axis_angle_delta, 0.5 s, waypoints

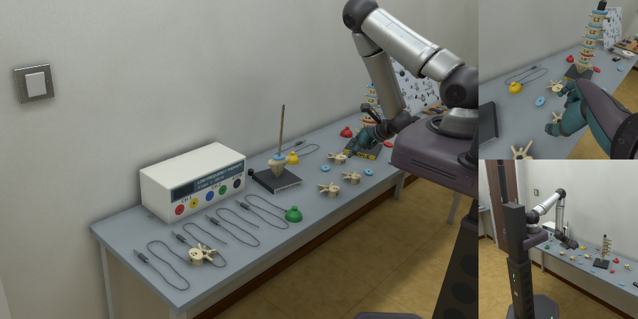R 420 -140 126, 46 27 -85, 50 -87 0, 45, tips 16 6 125, 15 88 125, 6 44 74, -10 40 66, -22 39 60. Base. Camera -314 1163 817, 62 -63 -46, -70 -72 4

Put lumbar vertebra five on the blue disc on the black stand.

position: 4.3 -7.2 -1.3; rotation: 0.00 -0.01 -1.00 32.2; gripper: 4.6; thumb: 0.0 0.0 0.0; index: 0.0 0.0 0.0; middle: 0.0 0.0 0.0; ring: -0.1 0.0 0.0; little: 0.0 0.0 0.0
